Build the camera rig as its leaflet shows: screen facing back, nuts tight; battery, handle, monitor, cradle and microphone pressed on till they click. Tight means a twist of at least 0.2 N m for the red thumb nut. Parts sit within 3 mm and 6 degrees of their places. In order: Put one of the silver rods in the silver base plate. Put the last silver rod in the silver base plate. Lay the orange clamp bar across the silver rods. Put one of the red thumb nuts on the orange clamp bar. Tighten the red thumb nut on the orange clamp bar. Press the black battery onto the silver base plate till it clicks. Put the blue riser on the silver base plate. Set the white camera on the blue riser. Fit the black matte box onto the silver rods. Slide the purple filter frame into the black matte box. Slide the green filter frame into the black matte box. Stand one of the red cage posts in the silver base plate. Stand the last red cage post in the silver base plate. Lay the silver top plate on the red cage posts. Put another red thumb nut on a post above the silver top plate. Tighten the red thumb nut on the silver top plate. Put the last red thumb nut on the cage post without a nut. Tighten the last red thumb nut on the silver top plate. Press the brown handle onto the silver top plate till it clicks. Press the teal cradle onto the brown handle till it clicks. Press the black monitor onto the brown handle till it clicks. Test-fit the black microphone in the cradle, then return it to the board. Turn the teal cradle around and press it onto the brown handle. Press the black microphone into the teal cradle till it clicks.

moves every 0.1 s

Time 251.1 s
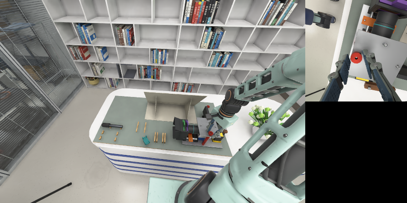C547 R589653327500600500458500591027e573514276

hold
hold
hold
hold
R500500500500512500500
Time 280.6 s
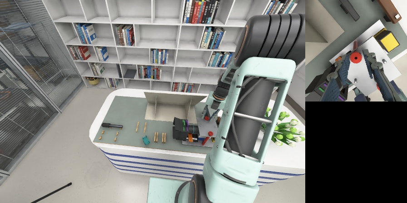C546 R593653355500600500591500458035e558523301

R500500500500448501500
R500500500500448501500
R500500500500449500500
R500500500500448500500
R500500500500448500500
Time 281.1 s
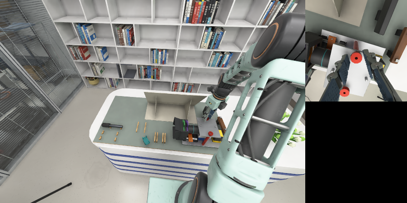C547 R593653354500600500585500552035e566523297

R500500500500449500500e510501495
R500500500500449500500
R500500500500449500500
R500500499500448500500
R500500500500448500500
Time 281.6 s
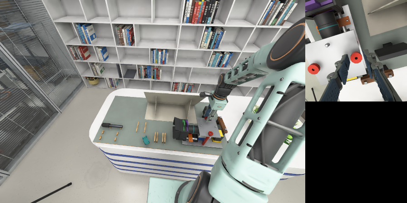C547 R592653354500600500504500600035e573523294

R500500500500449500500
R500500500500454500500
R500500500500472500500
R500500500500491500500
R500500500500499500500
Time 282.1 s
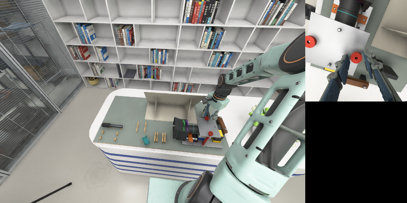C547 R593653354500600500452500588035e579524291

R500500500500500500477
hold
hold
hold
hold
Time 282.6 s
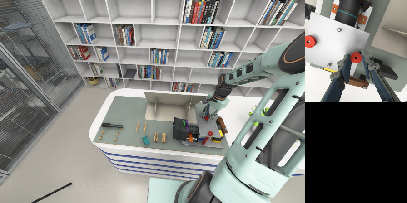C547 R593653354500600500452500588026e579524291

hold
R500500500500505500500
R500500500500524500500
R500500500500543500500
R500500500500550500500
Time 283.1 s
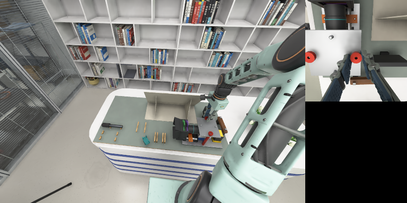C547 R593653354500600500494500600026e576524293

R500500500500551500500
R500500500500551500500
R500500500500551500500
R500500500500551500500
R500500500500552500500
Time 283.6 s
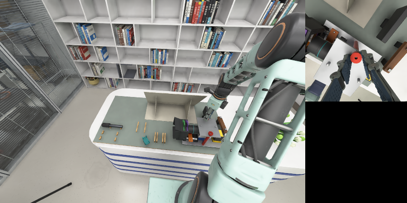C547 R593653355499600500580501560026e568523296

R500500500500551500500
R500500500500551499500
R500500500500551499500
R500500500500552500500
R500500500500551500500
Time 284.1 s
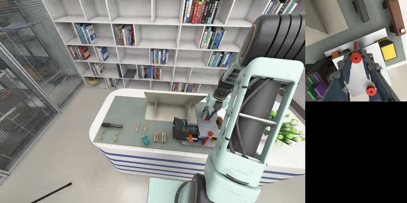C547 R593653355499600500594500467026e561523300

R500500500500552500500
R500500500500552500500
R500500500500552500500
R500500500500551500500
R500500500500552500500
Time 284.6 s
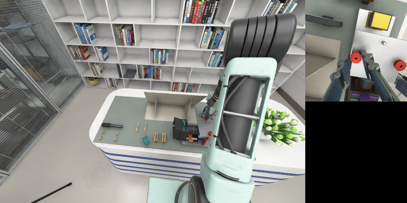C547 R593653355499600500526500403026e553524304

R499500500500552500500
R499500500500552500500
R500500500500552500500
R500500500500551499500
R499500500500552499500
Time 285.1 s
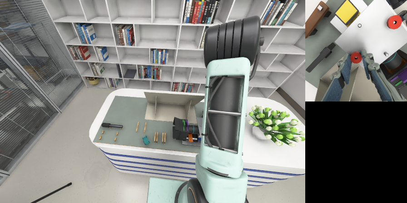C547 R593653355499600500433500426026e545526308

R499500500500552500500
R499500500500551500500e481509510
R499500500500551500500
R499500500500552500500
R499500500500546500500
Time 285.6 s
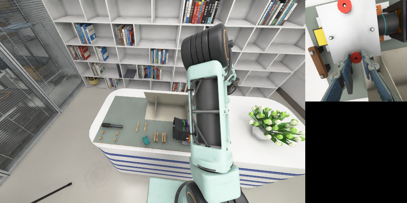C547 R593653355499600501401499513026e535531313

R499500500500527500500
hold
hold
R499500500499500500515
R499500500499500500509
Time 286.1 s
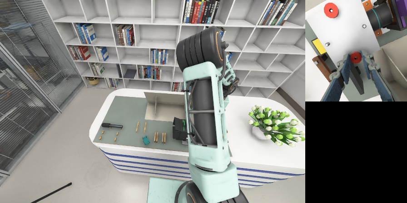C547 R592653355499600500404499529031e533533314

R500500499500499500500
R501500499
hold
R500501500500486500500
R500501500500465500500
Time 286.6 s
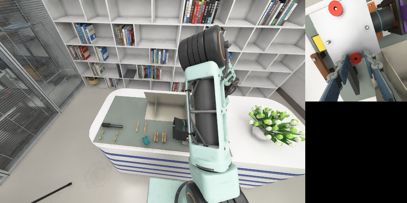C547 R593653355499600500401499513035e534532313

R500500500500452500500
R500499500500449500500
R500499500500449500500
R501500500500448500500
R500500500500448500500
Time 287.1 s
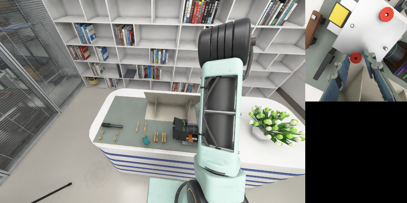C546 R593653355499600500433500426035e543528309

R500500500500448500500
R500500500500448500500
R500500500500449500500
R500500500500448500500
R500500500500449500500
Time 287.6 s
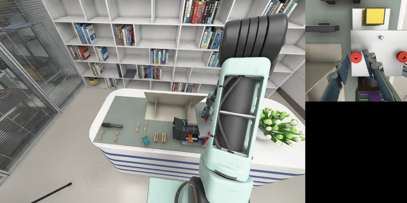C547 R592653355500600500525500403035e551524305

R500500500500448500500
R500500500499449500500
R500499500499449500500
R500500500500449501500
R501500500500449501500
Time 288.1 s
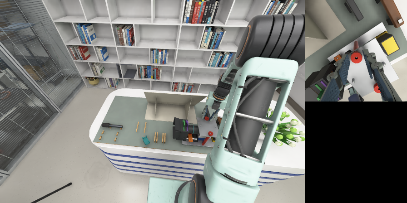C546 R593653355500600500594500467035e559523301

R501500499500449500500
R500500500500449500500
R499500500500449500500
R500500500500448500500
R500500500500449500500
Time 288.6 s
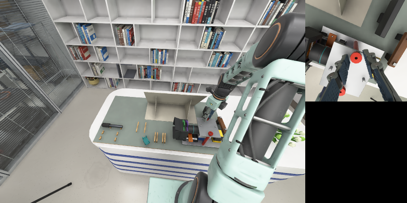C547 R593653354500600500580500560035e567523297

R500500500500449500500
R500500500500449500500
R500500500500450500500e511502495
R500501500499449500500
R500501500499448500500
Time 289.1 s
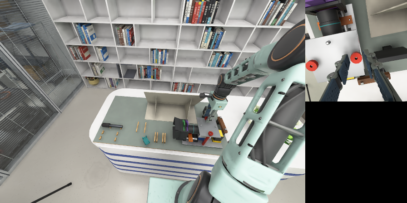C547 R592653354500600499495501600035e574523294

R500500500500448500500
R500499500501462500500
R500500500500484500500
hold
R500500500500500500477
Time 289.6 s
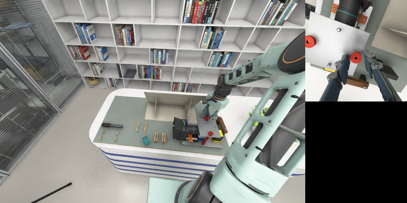C547 R593653354500600499452501588035e579524292

hold
hold
hold
hold
hold
hold
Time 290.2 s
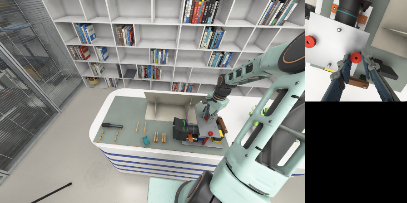C547 R593653354500600500452500588026e578524291

R500500500500513500500
R500500500500535500500
R500500500500548500500
R500500500500552500500
R500500500500551500500
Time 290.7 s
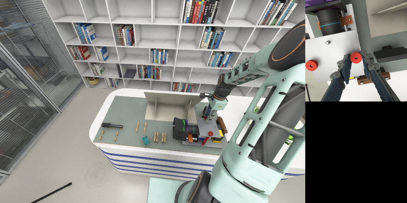C547 R593653354500600500514500599026e573523294

R500500500500551500500
R500500500500551500500
R500500500500552500500
R500500500500551500500
R500500500500552500500
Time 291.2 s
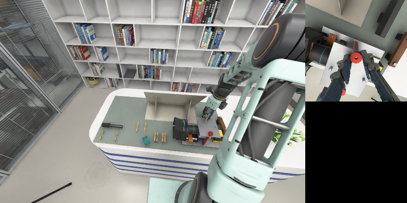C547 R593653355499600500590501544026e566523297

R500500500500551500500
R500500500500550500500
R500500500500551500500
R500500500500553500500
R500500500500551500500
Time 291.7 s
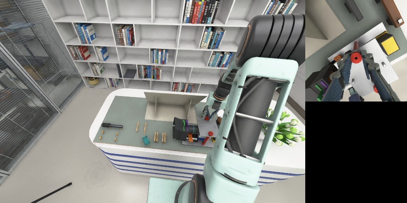C547 R593653355499600500586500449026e558523301

R500500500500551500500
R500500500500552500500
R500500500500551500500
R500500500500552500500
R499500500500551500500
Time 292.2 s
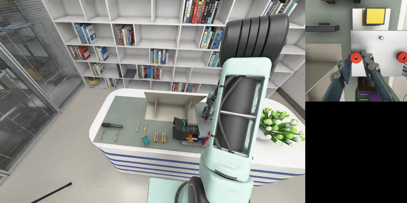C547 R593653355499600500505500400026e551525305

R499500500500551500500
R499500500500552500500
R499500500500551500500
R499500500499552500500
R499500500499552500500e480510511
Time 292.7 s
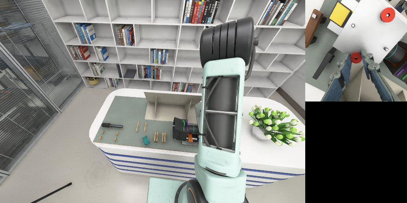C547 R593653355499600500421500439026e542528309

R499500500500552500500
R499500500500552500500
R499500500500551500500
R499500500500538500500
R499500500500516500500
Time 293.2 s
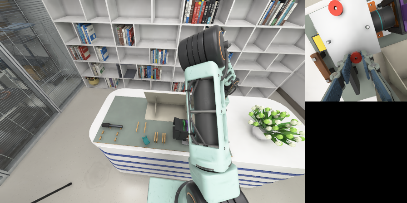C547 R593653355499600501403499525026e534533314

R499500500499504500500
hold
hold
R499500500500499500514
R499500500500499500509
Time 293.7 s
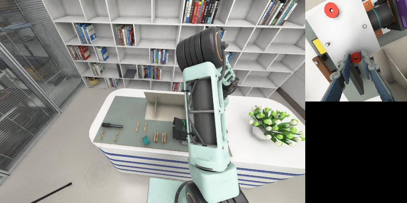C547 R593653355499600500404499529026e533533314

hold
hold
hold
R501500499500486500500
R501500499500465500500
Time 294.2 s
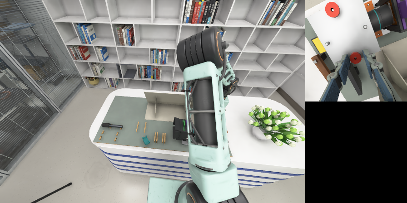C547 R593653355499600500402499521035e534532314

R500500500500452500500
R500500500500449500500
R500500500500449500500
R500500500500449500500
R500500500500449500500
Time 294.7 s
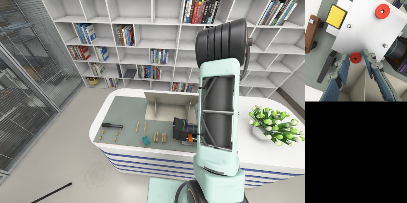C547 R592653355500600500426500433035e542528309

R500500500500448500500
R500500500500449501500
R500500500500448501500
R501499500500449500500
R500499500500449500500
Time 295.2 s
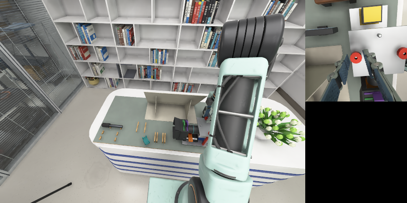C547 R593653355500600500516500401035e551524305

R500500500500449500500
R500500500500449500500
R500500500500449500500
R500500500500449500500
R500500500499450500500
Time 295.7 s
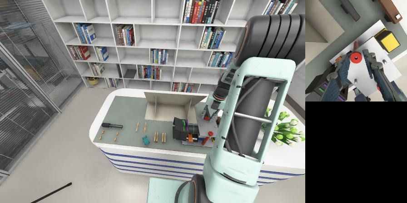C547 R593653355500600500591500458035e559523301

R500500500499448500500
R500500500500448500500
R500500500500449501500
R500500500500449500500
R500501500500448500500
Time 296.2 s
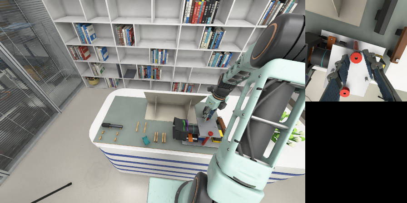C547 R592653355500600500586500552035e567523297

R500500499500448500500
R500500500500449500500
R500500500500462500500e508501497
R500500500500483500500
hold
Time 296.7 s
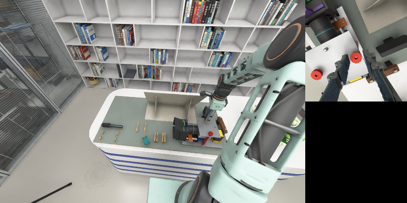C547 R592654354500600500528500596035e572523294

R500500500500500500477
hold
hold
hold
hold
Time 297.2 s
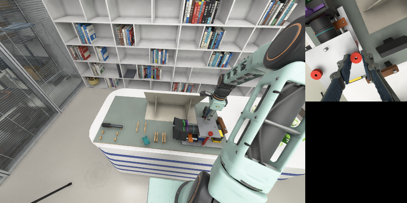C547 R593654354500600500528500596026e572523295

R500500500500514500500
R500500500500535500500
R500500500500548500500
R500500500500552500500
R500500500500552500500
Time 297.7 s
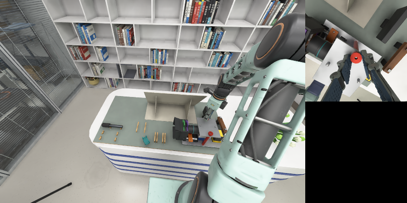C547 R593654355500600500580500561026e567523297

R500500500500552500500
R500500500500552500500
R500500500500552500500
R500500500500552500500
R500500500500552500500
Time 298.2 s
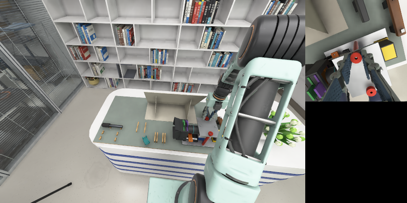C547 R593654355500600500595500468026e560523301

R500500500500552500500
R500500500500551500500
R500500500500551500500
R500500500500551500500
R499500500500551500500
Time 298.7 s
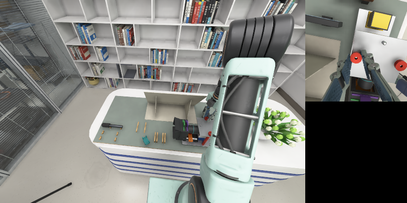C547 R593654355499600500525500403026e552525305

R499500500500551499500
R499500500500552499500
R499500500500551500500
R500500500500551500500
R499500500500552500500
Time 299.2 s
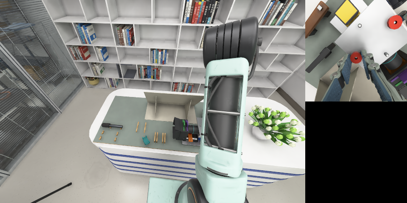C547 R593654355499600500433500425026e544527309

R499500500500552500500
R499500500500551500500
R499500500500551500500
R499500500500551500500e480512510
R499500500500538500500
